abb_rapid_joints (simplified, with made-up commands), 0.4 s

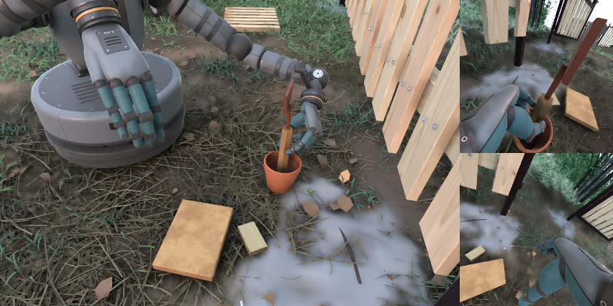R joints 96 25 -70 86 -118 93 -125, 543 -70 400, 0 0 -100, 100 0 0, 96, tips 15 -12 123, 21 106 124, 4 106 125, -13 107 122, -28 104 102. L joints 34 40 -4 45 95 -76 -25, 502 302 146, -9 -76 -64, -99 12 0, 12, tips 15 -27 124, 15 -63 125, 6 -44 72, -10 -40 64, -21 -39 58. Torso joints 24. Camera 975 -186 682, -64 42 -64, 55 84 0
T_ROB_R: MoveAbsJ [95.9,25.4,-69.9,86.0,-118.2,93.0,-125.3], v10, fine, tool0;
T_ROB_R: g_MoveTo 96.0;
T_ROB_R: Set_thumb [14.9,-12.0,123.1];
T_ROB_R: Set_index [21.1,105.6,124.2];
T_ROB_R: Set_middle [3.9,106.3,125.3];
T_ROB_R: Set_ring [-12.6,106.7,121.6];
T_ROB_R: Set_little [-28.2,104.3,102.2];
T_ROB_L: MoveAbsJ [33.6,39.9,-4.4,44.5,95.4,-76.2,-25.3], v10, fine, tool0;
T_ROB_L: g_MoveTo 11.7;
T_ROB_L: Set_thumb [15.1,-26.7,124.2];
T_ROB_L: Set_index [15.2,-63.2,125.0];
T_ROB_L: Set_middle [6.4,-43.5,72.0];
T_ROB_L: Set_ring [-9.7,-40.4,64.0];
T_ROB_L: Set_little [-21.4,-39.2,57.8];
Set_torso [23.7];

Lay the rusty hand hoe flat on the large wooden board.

T_ROB_R: MoveAbsJ [95.9,25.5,-69.9,86.1,-118.2,93.0,-125.2], v10, fine, tool0;
T_ROB_L: MoveAbsJ [33.4,40.5,-4.2,46.2,95.4,-76.4,-23.8], v20, fine, tool0;
T_ROB_L: g_MoveTo 0.0;
T_ROB_L: Set_thumb [17.3,-48.3,117.3];
T_ROB_L: Set_index [19.2,-41.4,117.0];
T_ROB_L: Set_middle [6.4,-43.6,67.3];
T_ROB_L: Set_ring [-9.6,-40.3,59.4];
T_ROB_L: Set_little [-20.5,-39.7,55.1];
